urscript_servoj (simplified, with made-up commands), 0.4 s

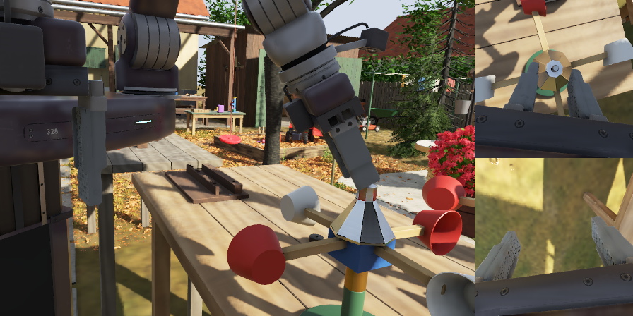R joints 13 1 26 125 0 28 10, 317 -249 261, 0 0 -100, 39 92 0, 94. L joints -28 22 28 95 -58 31 -73, 503 62 249, 44 26 -86, 48 -88 -1, 40. Torso joints 848. Base. Camera 569 -396 349, -45 87 -21, 88 46 5
right: servoj([0.2291, 0.0104, 0.4453, 2.1891, -0.0009, 0.4968, 0.1723])
right: rq_move(0)
left: servoj([-0.4911, 0.3891, 0.4826, 1.6603, -1.0156, 0.5364, -1.2804])
left: rq_move(148)
set_torso([0.848])
set_base([0.000, 0.000, 0.0000])

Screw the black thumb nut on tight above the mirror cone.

right: servoj([0.2280, 0.0121, 0.4452, 2.1872, -0.0012, 0.4973, 0.1737])
left: servoj([-0.5151, 0.3492, 0.4352, 1.6945, -0.7571, 0.7414, -1.1474])
set_base([0.000, 0.000, 0.0002])
